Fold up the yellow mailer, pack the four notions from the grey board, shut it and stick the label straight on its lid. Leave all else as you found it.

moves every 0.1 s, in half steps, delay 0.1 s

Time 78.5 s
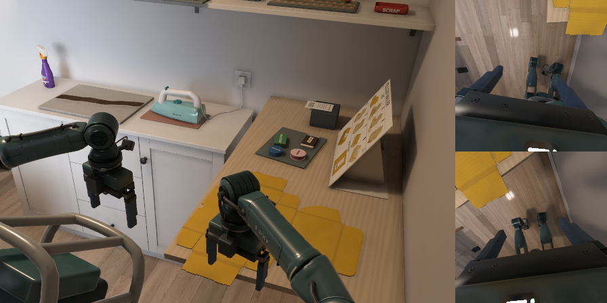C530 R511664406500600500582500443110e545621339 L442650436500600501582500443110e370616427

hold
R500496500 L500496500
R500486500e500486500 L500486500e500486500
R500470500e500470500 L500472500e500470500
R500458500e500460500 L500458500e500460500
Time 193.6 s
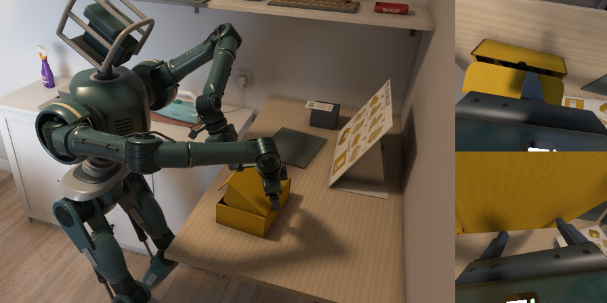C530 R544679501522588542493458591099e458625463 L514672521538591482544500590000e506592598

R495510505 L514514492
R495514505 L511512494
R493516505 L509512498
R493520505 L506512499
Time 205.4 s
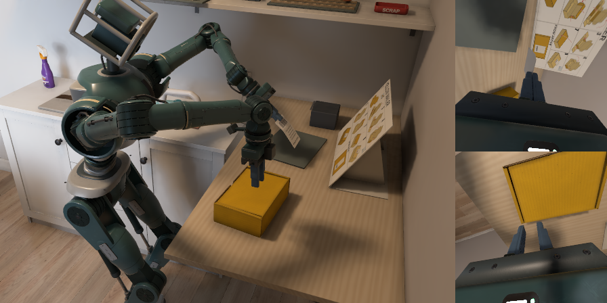C530 R529660486506600497545500589024e455601460 L554655574572561466555421474000e492606663

L460504411497504495500e529492430
L459506413499504496500e527492424
L462504411499502496500e524492417
L462506411498502498500e520496414
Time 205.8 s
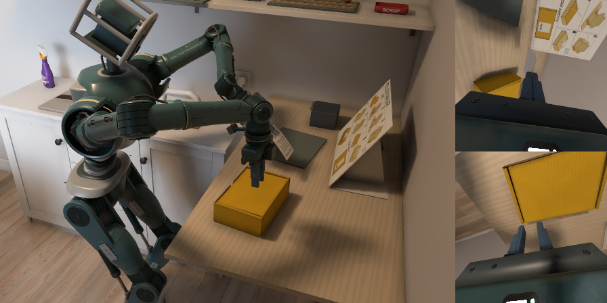C530 R529660486506600497545500589024e455601460 L545656555573558464552419474000e498604647

L460504411496502497500e514498413
L459504413497502495500
L460504411499502496500
L460504411499502496500
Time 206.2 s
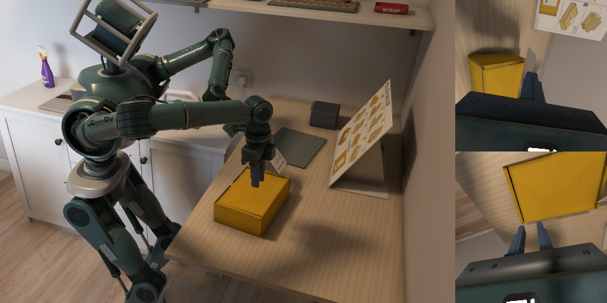C530 R529660486506600497545500589024e455601460 L536657536574556462550417475000e501604628

L461504413499502496500
L461506415498504498500e488504414
L463504418496504497500
L469502429
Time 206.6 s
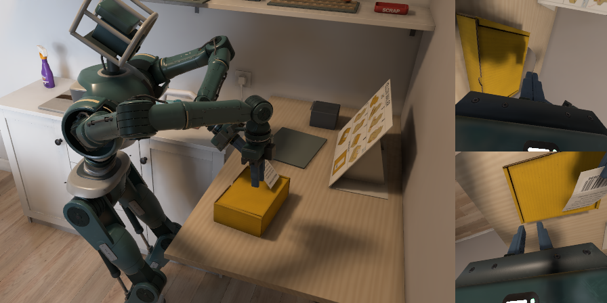C530 R529660486506600497545500589024e455601460 L527659517575553461547415475000e500605608

L478502453498500498500
L488502475
hold
L498500498500502500500
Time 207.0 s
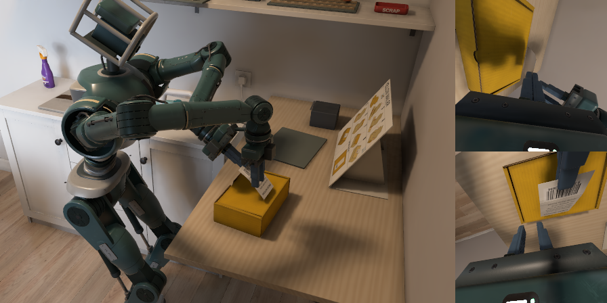C530 R529660486506600497545500589024e455601460 L522659506576552460546414476000e497607597

hold
hold
R509512508 L498512502498500498500
R515522517500502500500 L493526503497500493500
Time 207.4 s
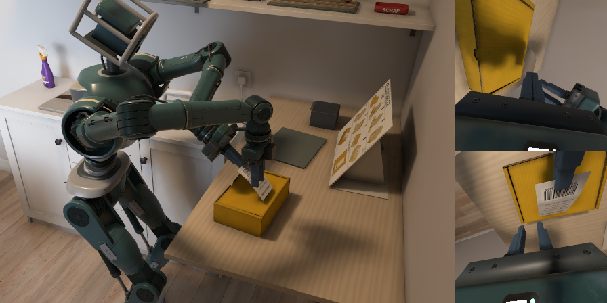C530 R529660486506600497545500589024e455601460 L521659506575552459545414475000e497607597

R518528522 L493532503497500493500
R518526522 L491530502497500493500
R518526522500502500500 L491530502
R521526520 L491532502499500496500
